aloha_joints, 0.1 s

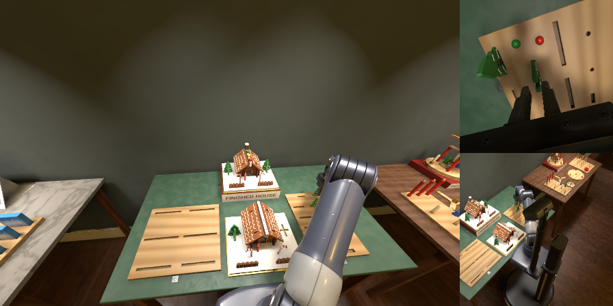R joints 42 62 51 0 66 49, 511 -406 107, 0 0 -100, -100 2 0, 20. Torso joints 580. Base. Camera 29 143 782, 81 -9 -59, -11 -99 0
[0.733, 1.086, 0.891, 0.001, 1.160, 0.861, 0.18, 0.580, 0.000, 0.000, 0.000]

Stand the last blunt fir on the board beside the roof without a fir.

[0.732, 1.112, 0.898, 0.001, 1.127, 0.861, 0.18, 0.580, 0.000, 0.000, 0.000]
